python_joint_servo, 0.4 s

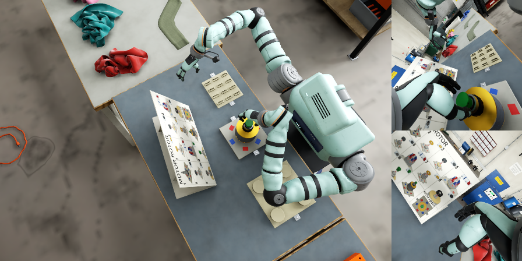R joints 133 129 -101 116 120 -84 39, 424 -475 201, 0 0 -100, 100 0 0, 63, tips 13 1 105, 18 77 106, 3 77 106. L joints 99 7 -44 116 107 -128 99, 309 -158 180, 0 0 -100, -50 87 0, 44, tips 13 -11 105, 18 -67 106, 3 -67 105. Torso joints 156. Base. Camera 686 130 1279, -14 -31 -94, -87 49 -4
right.servo_j([2.328, 2.243, -1.755, 2.016, 2.102, -1.474, 0.683])
right.gripper.move(0.063)
right.move_thumb(0.013, 0.001, 0.105)
right.move_index(0.018, 0.077, 0.106)
right.move_middle(0.003, 0.077, 0.106)
left.servo_j([1.722, 0.128, -0.767, 2.021, 1.863, -2.226, 1.734])
left.gripper.move(0.044)
left.move_thumb(0.013, -0.011, 0.105)
left.move_index(0.018, -0.067, 0.106)
left.move_middle(0.003, -0.067, 0.105)
torso.move(0.156)
base.move(0.000, 0.000, 0.000)

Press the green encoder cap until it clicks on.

right.servo_j([2.328, 2.242, -1.754, 2.017, 2.102, -1.475, 0.685])
right.gripper.move(0.062)
right.move_thumb(0.012, 0.001, 0.105)
right.move_middle(0.004, 0.076, 0.106)
left.servo_j([1.797, 0.195, -0.719, 2.033, 1.973, -2.224, 1.757])
left.gripper.move(0.049)
left.move_thumb(0.013, -0.008, 0.105)
left.move_index(0.018, -0.070, 0.106)
left.move_middle(0.003, -0.070, 0.105)
